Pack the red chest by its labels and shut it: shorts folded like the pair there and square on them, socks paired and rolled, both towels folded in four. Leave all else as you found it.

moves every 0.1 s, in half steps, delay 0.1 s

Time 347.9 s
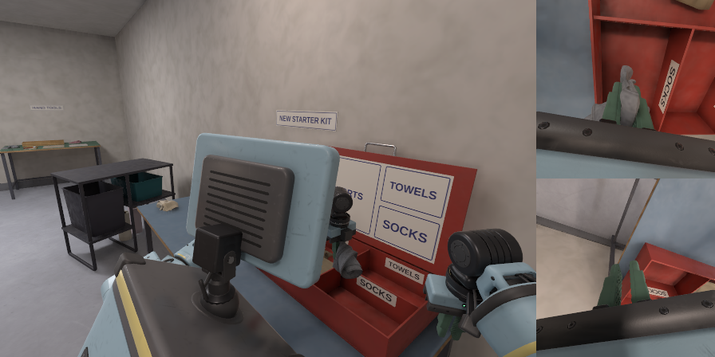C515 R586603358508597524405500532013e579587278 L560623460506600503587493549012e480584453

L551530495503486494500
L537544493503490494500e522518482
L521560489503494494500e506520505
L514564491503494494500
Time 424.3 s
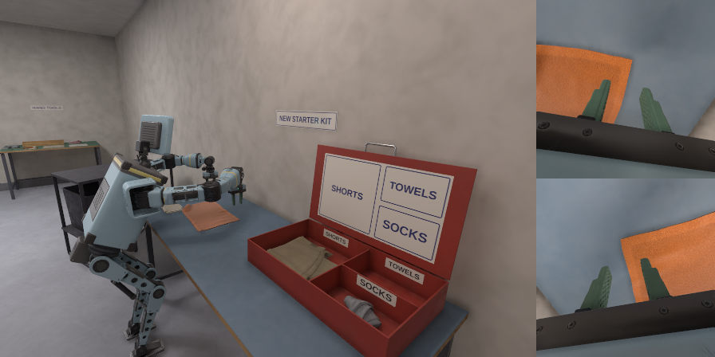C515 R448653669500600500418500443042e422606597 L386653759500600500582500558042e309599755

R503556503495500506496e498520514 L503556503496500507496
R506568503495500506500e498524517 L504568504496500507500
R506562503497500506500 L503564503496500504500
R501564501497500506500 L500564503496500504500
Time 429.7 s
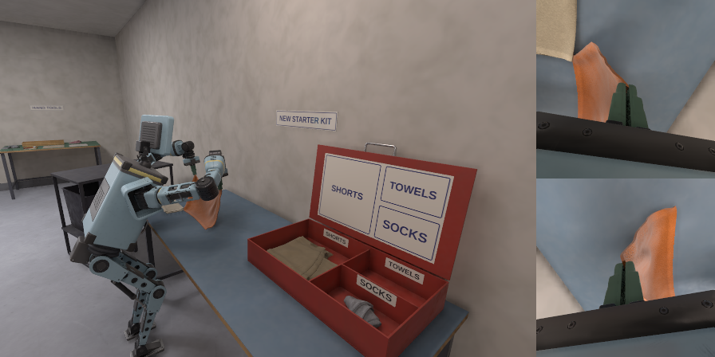C515 R424619651507598516419515443002e421594572 L361619741518598502581485557003e280586763

R477446484505500491500 L477448484505500494500e479472494
R475448483504500493500e488464483 L475448483505500491500
R475448483505500494500e484458479 L475448483505500491500
R475448483507500493500e485466481 L475448483505500494500
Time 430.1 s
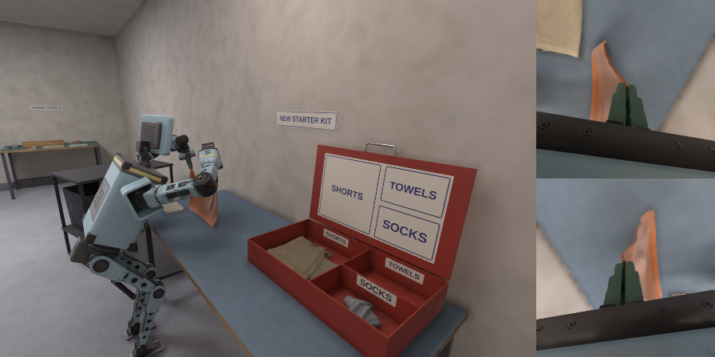C515 R419609648513597519420521444002e419588569 L356609738522597505580479556003e275580762

R478452485505500491500e488472486 L477452484505500494500
R487470491 L485470489
hold
hold
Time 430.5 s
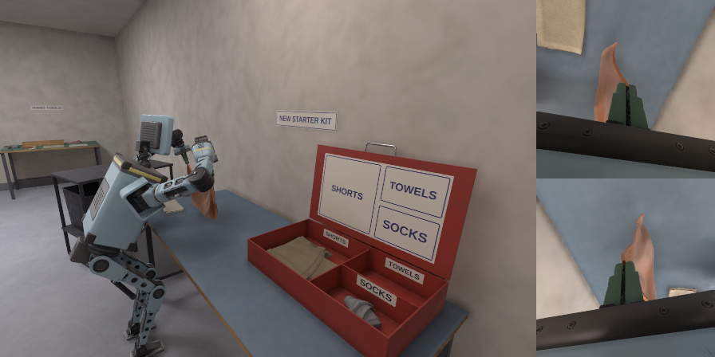C515 R414598644518596523421528445002e416581566 L350598734527596509579473555003e272576760

hold
hold
hold
hold
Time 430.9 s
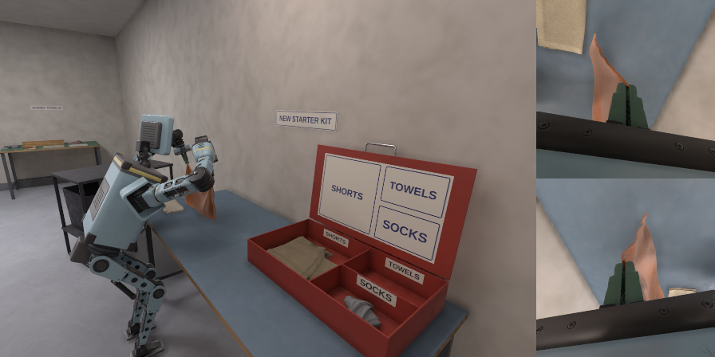C515 R414598644517596523421527445002e416582566 L351598734527596509579473555003e272576760

hold
hold
hold
hold
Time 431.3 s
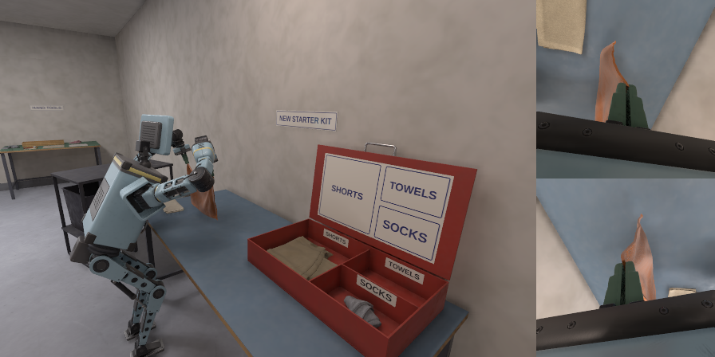C515 R414598644517596522421527445002e416582566 L351598734527596509579473555003e272576760

hold
hold
hold
hold
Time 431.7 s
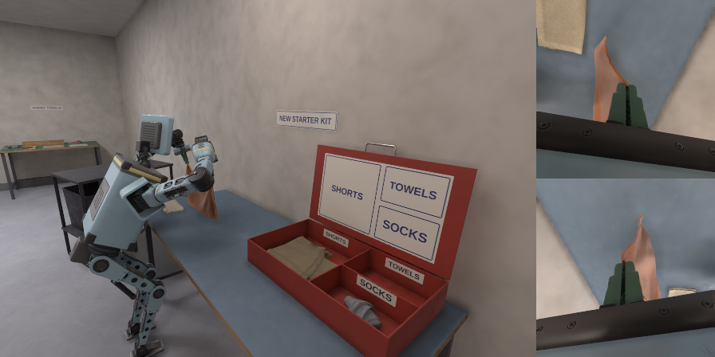C515 R414598644517596522421527445002e416582566 L351598734527596509579473555003e272576760

hold
hold
hold
hold
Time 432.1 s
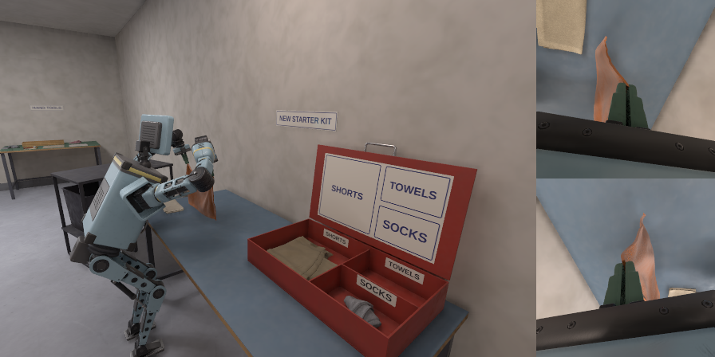C515 R414598644517596522421527445002e416582566 L351598734527596509579473555003e272576760

hold
hold
hold
hold
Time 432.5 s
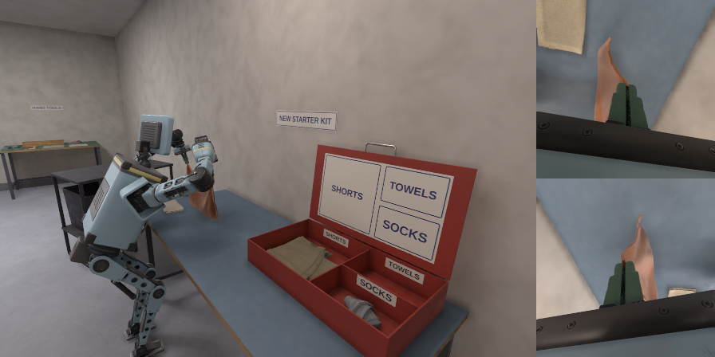C515 R414598644517596522421527445002e416582566 L351598734527596509579473555003e272576760

hold
hold
hold
hold
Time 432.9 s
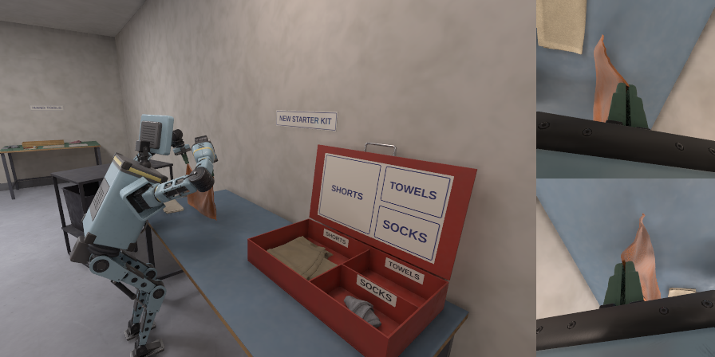C515 R414598644517596522421527445002e416582566 L351598734527596509579473555003e272576760

hold
hold
hold
hold
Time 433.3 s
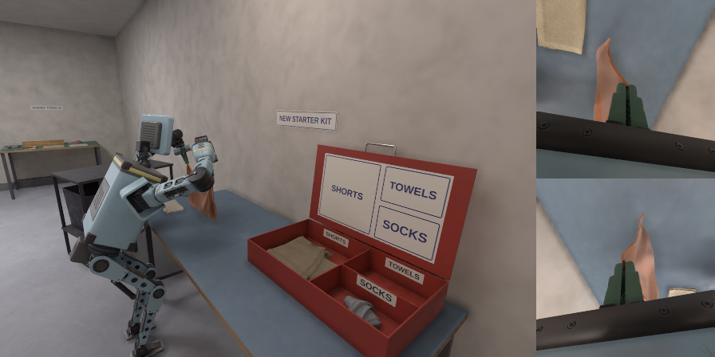C515 R414598644517596522421527445002e416582566 L351598734527596509579473555003e272576760

hold
hold
R499512499 L497512500
R497524494500500503500 L494524500499500501500
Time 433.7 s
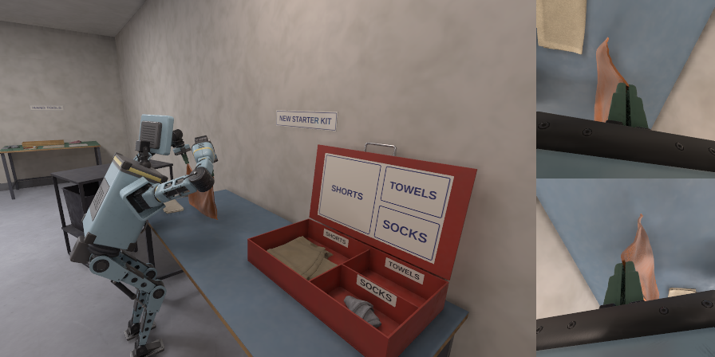C515 R414598644517596522421527445002e416582566 L351598734527596509579473555003e272576760

R498528493499500504500 L494528500497500503500
R500528494496500504500 L494528500496500504500
R506528503496500504500 L503528506496500504500
R515528511497500506500 L515528511497500506500
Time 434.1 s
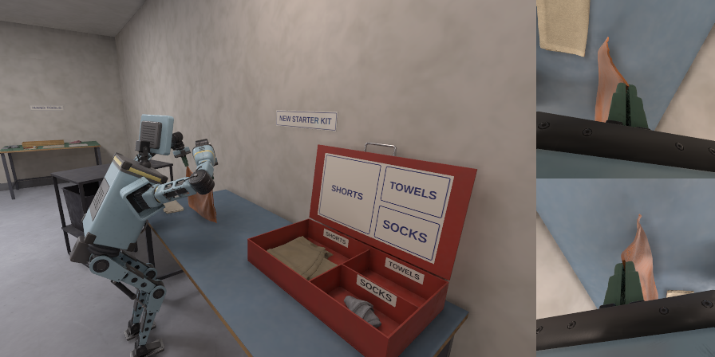C515 R413603643515597521421524444002e417585565 L350603734525597507579476556003e271579762

R520526513496500507500 L520528513496500507500
R520528511495500506500 L520526513495500506500
R519528512496500504500 L518528513496500504500
R518526513496500504500 L518526513497500506500
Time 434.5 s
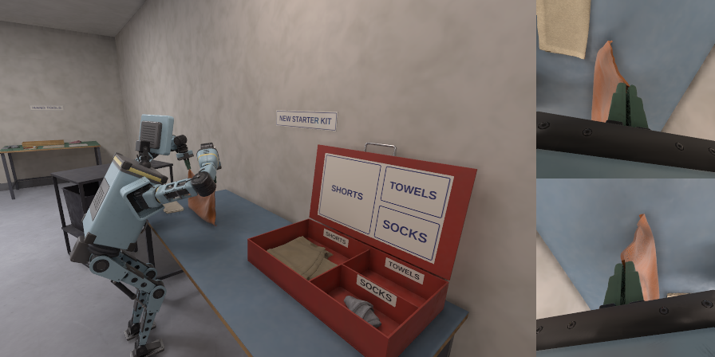C515 R417609645511598518420519444002e419588567 L353609736521598504580481556003e275582762

R519526515496500504500 L522526515
R523526516 L523526516497500503500
R525526517499500504500 L523526516497500503500
R525524517e502504513 L523524516497500503500e515502498
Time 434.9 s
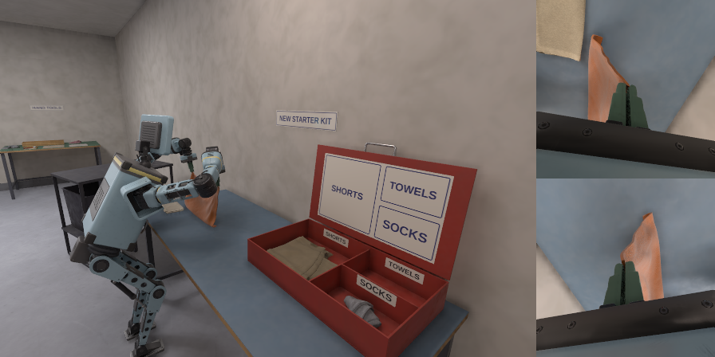C515 R421615648507599515419515443002e420590570 L357615739517598502581485557003e278584763

R523526516497500503500 L523526516497500503500e515504498
R523524516 L523524516497500503500
R523524516497500503500 L525526517
R523524516 L525524517499500504500
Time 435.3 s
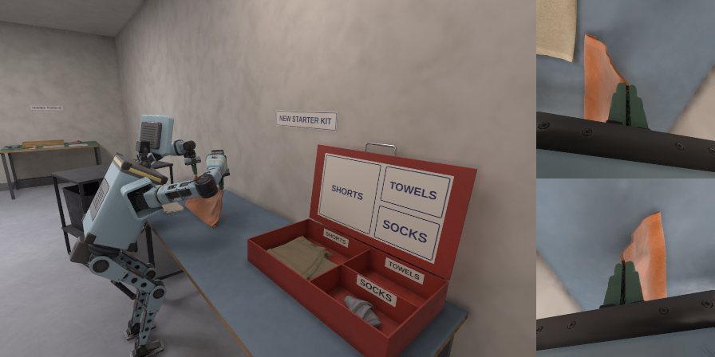C515 R427621653505599514419512443002e421592573 L363621743514599499581489557003e282586762

R523526516497500503500 L523526516
R525526515499500504500 L523526516497500503500
R523526516499500504500 L523526516
R523526519 L523524516497500503500
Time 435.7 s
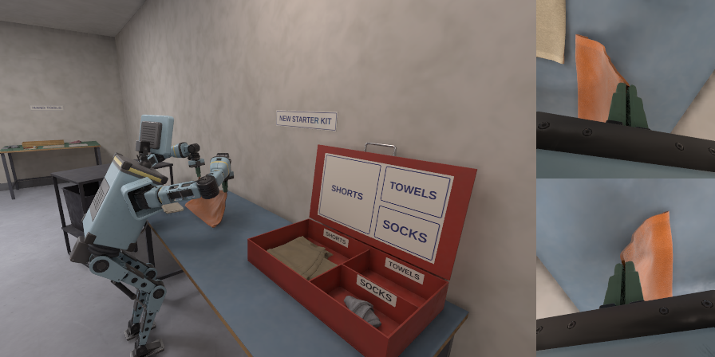C515 R432627656502599512419508443002e422595577 L368627747512599498581492557003e287589762

R525524517499500501500 L523524516
R523524516497500503500 L525526517499500504500
R523526516 L525526517
R526526516499500501500 L523526516499500501500
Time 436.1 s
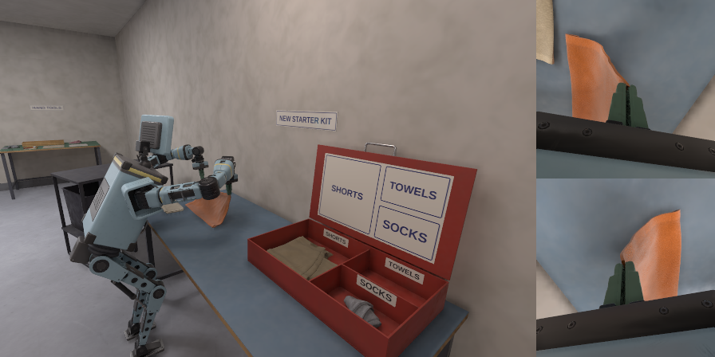C515 R437633660500599510418506442002e422597582 L373633751510599496582494558003e292591761

R523524516499500501500 L523524516499500501500e520506494
R523524516499500501500 L523526516e524504492
R523524516499500501500 L523524516499500501500
R523526516e500504524 L523526516
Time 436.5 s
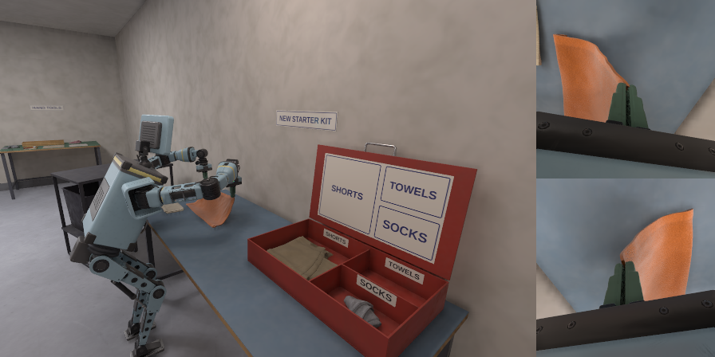C515 R443638664498600509419504442002e422600587 L379638755508600495582496557003e297593760

R525524517499500501500 L525524517
R525526517 L525526517499500501500
R523526516 L523526516
R523524516499500501500 L523526516499500501500
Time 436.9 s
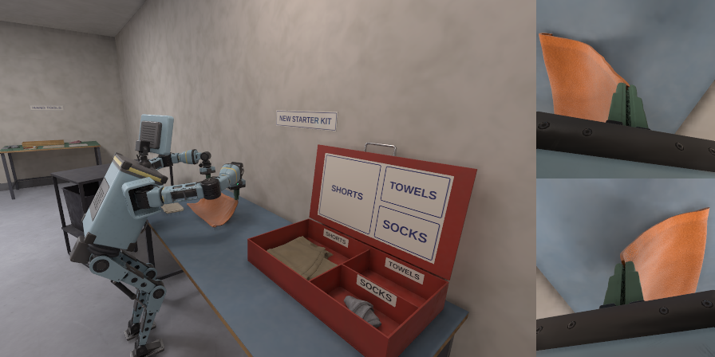C515 R448644667497600508418502442002e422601592 L384644758507600494582497558003e303596758

R523524516 L523524516
R525524517 L525526517500500503500
R525524517499500501500 L525526517
R522524515 L522524515499500501500
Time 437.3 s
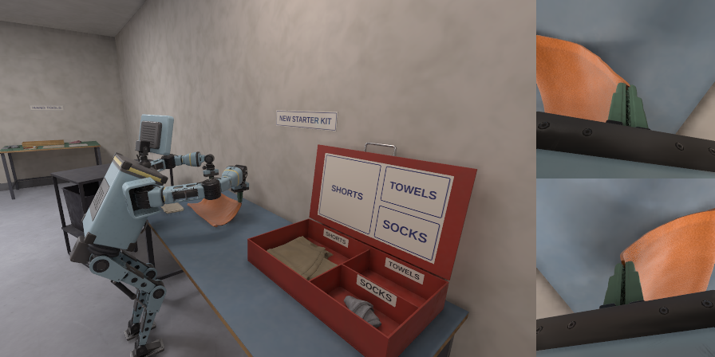C515 R453650671496600508418501442002e421604599 L389650762506600493582499558003e309600755

R513516509 L513514509
hold
hold
hold
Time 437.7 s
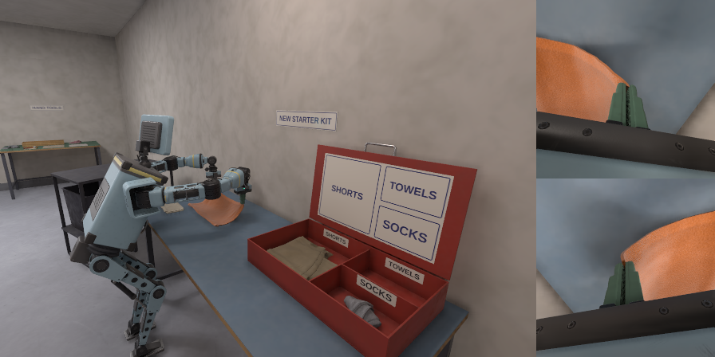C515 R456653673495600507418500442002e420605603 L392653764505600493582500558003e314602753

hold
hold
hold
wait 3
R485496489501500499500 L485496489501500499500
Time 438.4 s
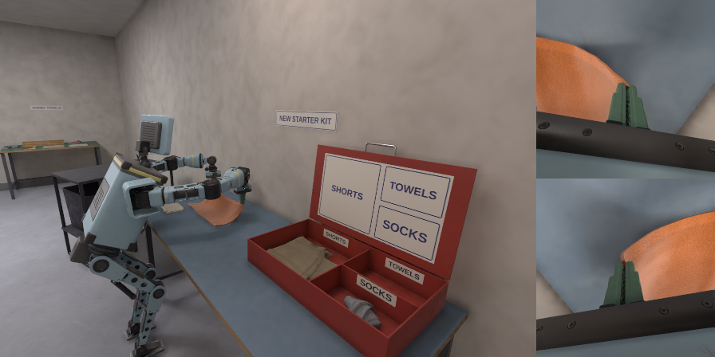C515 R456653673495600507418500442002e420605603 L392653764505600493582500558003e313602753

R471492479504500496500 L471492479504500496500
R464490475505500494500e510492439 L464488475505500491500
R462492476505500494500 L464490475504500493500e444486528
R465492476505500494500 L465492476503500494500
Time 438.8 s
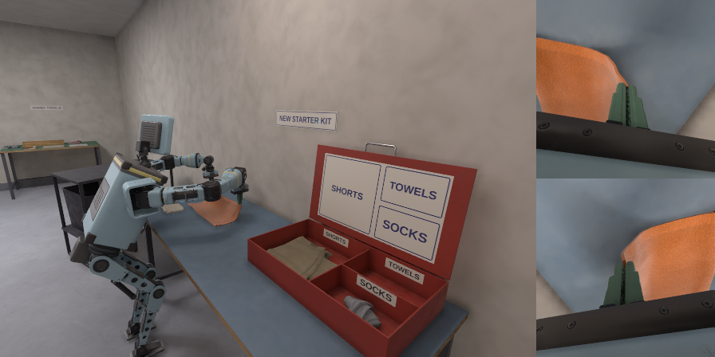C515 R451652670499600510419505442002e422605594 L387652760509599496582495557003e305600758

R468494476505500494500 L467494477504500493500
R465498476504500493500 L465498476505500491500
R461508475505500491500 L464506475505500491500
R462510473507500493500 L464508475505500491500
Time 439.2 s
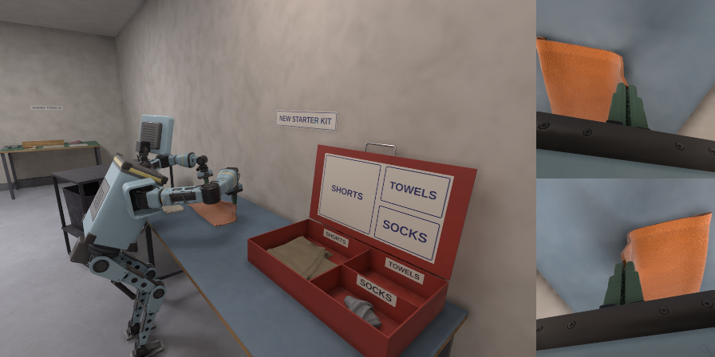C515 R445650665504599514419511443002e423605583 L381650756514599499581489557003e294599762

R465510473507500493500 L462508473507500490500
R464510475507500490500 L462508473507500490500
R465510476507500490500e494500459 L465508476505500491500e458498507
R478506485 L477506487504500496500
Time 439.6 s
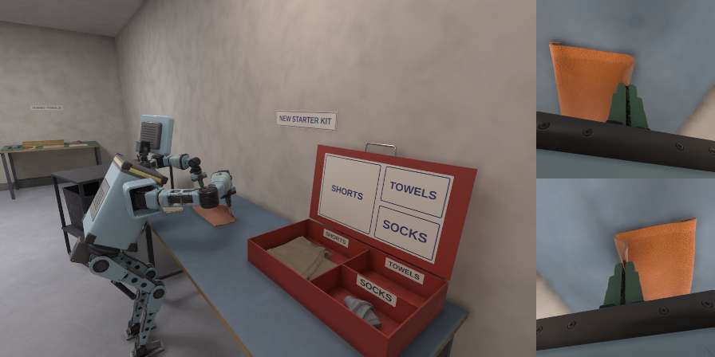C515 R436652659511598518420520444002e423607572 L372652750522598504580480557003e284600765

hold
hold
hold
hold
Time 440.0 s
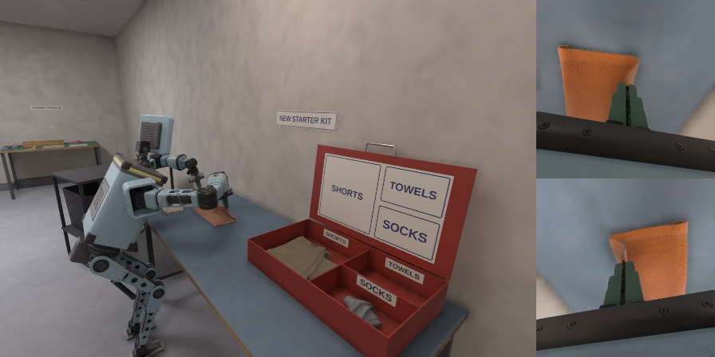C515 R433653656514597521420524444002e422606569 L368653747525597507579476556003e281599766

hold
R500500500501500499500
hold
hold
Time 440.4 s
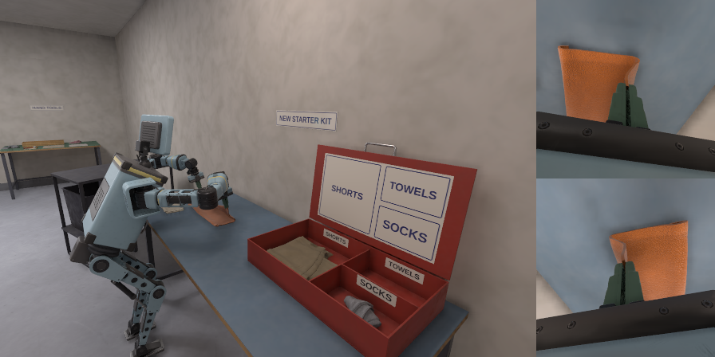C515 R433653657514597521421524444002e422606569 L368653747524597506579476556003e281599766

L500500500501500499500
hold
R499492499 L499494499
R491472492499500501500 L490472493499500501500
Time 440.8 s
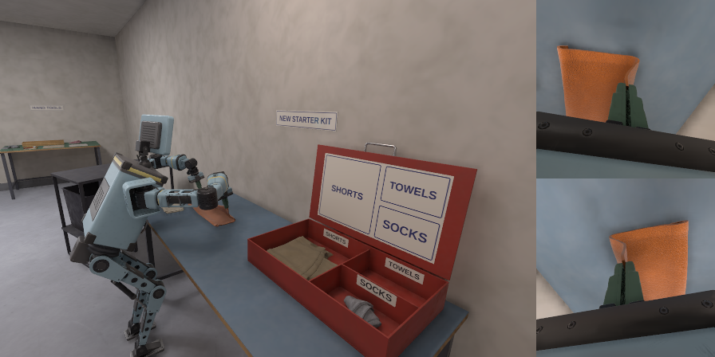C515 R433653657515597521421524444002e422607569 L369653747525597507579476556003e281599766

R482452487 L481452488
R477446484499500501500 L477444484499500501500
R477446484497500503500 L477446484497500503500
R480446484 L478446485
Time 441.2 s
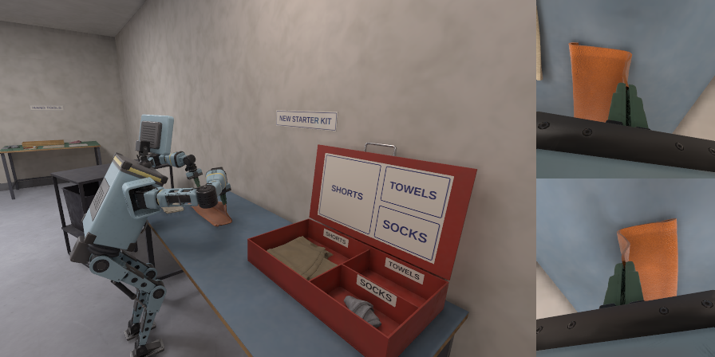C515 R429644654514597521420523444002e422603567 L365644745524597506579477556003e279596766

R478446485499500501500e495470493 L478446485500500503500e491472495
R474446481 L472444483e486470495
R471444479 L469444480501500499500e483474495
R471444479501500499500 L469444480e479478497
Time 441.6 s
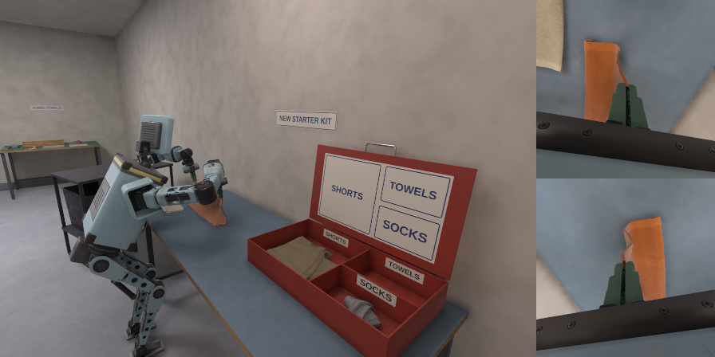C515 R424632650512597519420521444002e421597566 L360632741522597505580479556003e276591765

R471444479 L469446480501500499500e483478495
R469444480500500497500 L469444480e483478495
R469444480501500496500 L469444480501500499500e487478493
R469444480 L469444480e484478494
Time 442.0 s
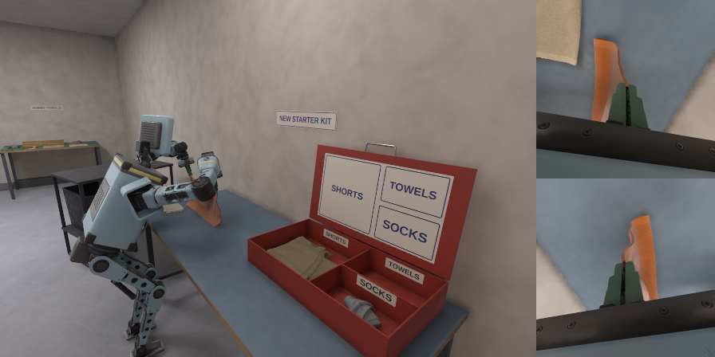C515 R418620646514597520420523444002e419592563 L353620737524597506580477556003e272586764

R471444479501500499500 L469446480503500497500e483476492
R469446477503500497500 L469446477504500496500
R469448477504500496500 L468448479503500494500
R469450477503500494500 L468450479503500494500
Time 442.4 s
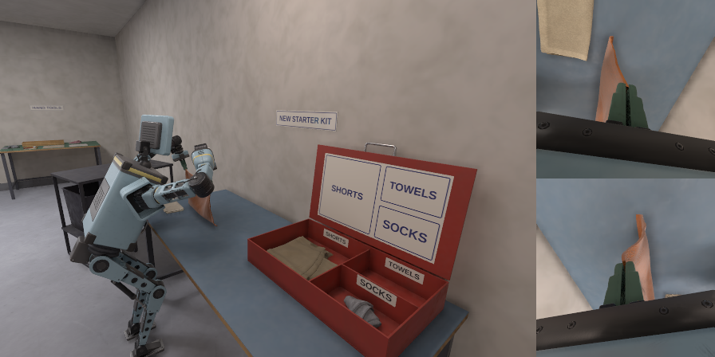C515 R411608641516596522421525444002e417586561 L346607732526596508579474556003e268581762

R475456483503500494500 L475456483
R499478499501500499500 L499478499
R520500513497500503500 L522500515499500501500
R531514523496500504500 L531514523499500504500
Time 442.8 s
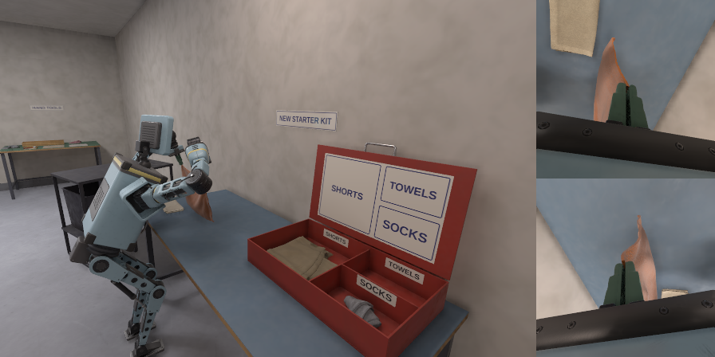C515 R406599637519595524422529445002e415583560 L341599729529595509578471556003e266578761

R531516523 L531516523499500504500
R528514520500500503500 L528516520497500503500e514500499
R528514517499500504500 L528514517
R526516519497500503500 L528514517499500501500
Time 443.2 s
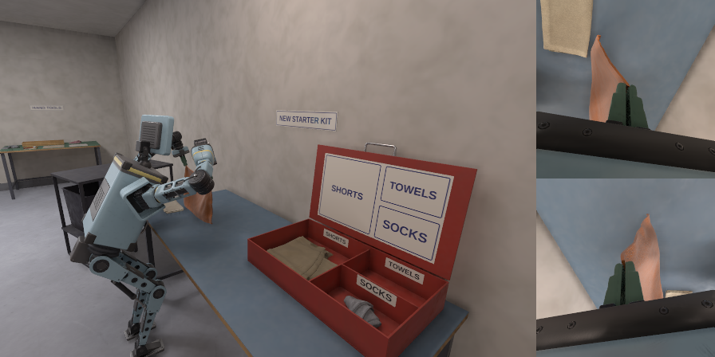C515 R413602642515596522421525444002e417584564 L348602734525597507579475556003e270579761

R528518520497500503500e503502514 L528518520499500504500
R528518520 L528518520497500503500
R525518517499500501500 L525520517497500503500
R525520517497500503500 L525520517
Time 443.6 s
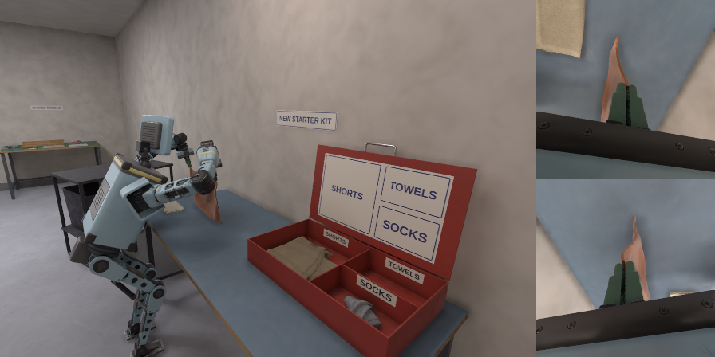C515 R419606647513597520420522444002e418586567 L354606738523597505580478557003e275580761

R526520519497500503500 L526520516497500503500
R525520517497500503500 L526520516497500503500
R525520517497500503500 L526520519499500504500
R525522517499500504500 L526520519499500504500
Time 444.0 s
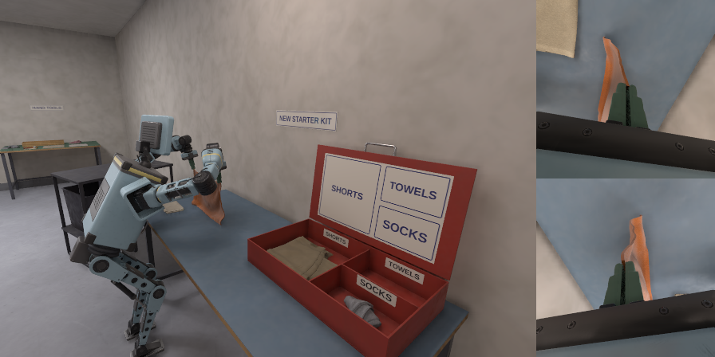C515 R424610650510598517420518443002e419588571 L360610742520598503580481557003e279582762

R522518515 L522518515497500503500
R513510509499500501500 L512510508
hold
hold
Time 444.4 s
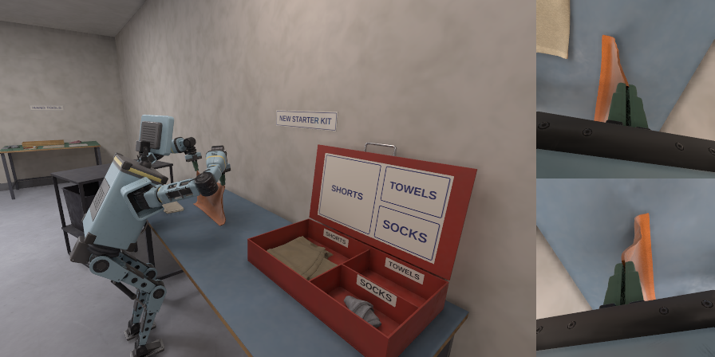C515 R429614653508598517419516443002e420590574 L364614745518598502581484557003e283584761

hold
L500500500
hold
hold
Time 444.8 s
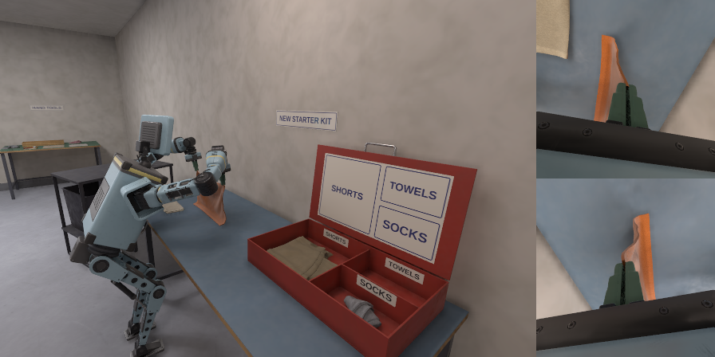C515 R429614654508598516419516443002e420589575 L364614745518598502581484557003e283584762

hold
hold
hold
hold
